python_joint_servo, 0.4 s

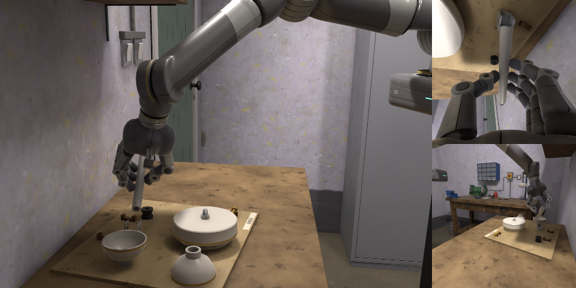R joints 13 73 37 61 127 -81 -108, 801 -75 156, 14 -51 -85, 98 -8 20, 15, tips 0 -20 175, 30 18 177, 0 17 177, -30 17 178. Torso joints 925. Camera 856 937 482, -22 -94 -24, -97 23 1
arm.servo_j([0.219, 1.274, 0.642, 1.064, 2.213, -1.414, -1.888])
arm.gripper.move(0.015)
arm.move_thumb(0.000, -0.020, 0.175)
arm.move_index(0.030, 0.018, 0.177)
arm.move_middle(0.000, 0.017, 0.177)
arm.move_ring(-0.030, 0.017, 0.178)
torso.move(0.925)

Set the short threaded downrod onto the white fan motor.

arm.servo_j([0.038, 1.163, 0.457, 1.406, 1.986, -1.556, -1.696])
arm.gripper.move(0.000)
arm.move_thumb(0.000, 0.003, 0.164)
arm.move_index(0.030, 0.006, 0.173)
arm.move_middle(0.000, 0.006, 0.173)
arm.move_ring(-0.030, 0.003, 0.173)
